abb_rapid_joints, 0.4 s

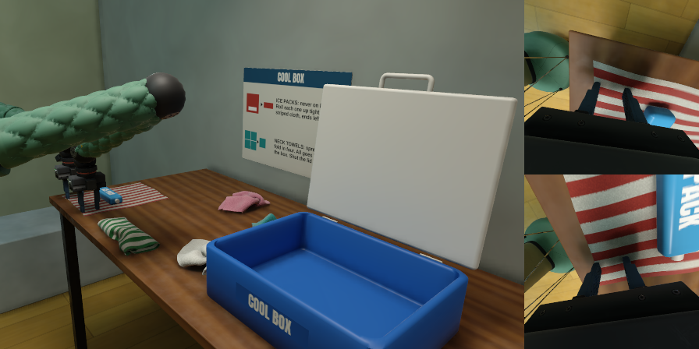R joints 111 28 -119 128 -86 64 14, 549 -15 14, 0 0 -100, 99 -16 0, 40. L joints 96 50 -104 130 86 -80 -20, 578 160 14, 0 0 -100, 99 -16 0, 41. Torso joints 533. Camera -76 -1317 525, 74 61 -27, 64 -77 3
T_ROB_R: MoveAbsJ [111.1,28.0,-119.1,127.9,-86.5,64.0,13.7], vmax, fine, tool0;
T_ROB_R: g_MoveTo 39.6;
T_ROB_L: MoveAbsJ [95.9,50.4,-103.8,129.9,86.4,-80.4,-19.6], vmax, fine, tool0;
T_ROB_L: g_MoveTo 40.6;
Set_torso [532.6];

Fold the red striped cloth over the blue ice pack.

T_ROB_R: MoveAbsJ [110.8,28.0,-119.3,127.8,-86.7,63.9,13.7], vmax, fine, tool0;
T_ROB_L: MoveAbsJ [95.6,50.3,-103.9,129.8,86.2,-80.2,-19.7], vmax, fine, tool0;
T_ROB_L: g_MoveTo 37.6;
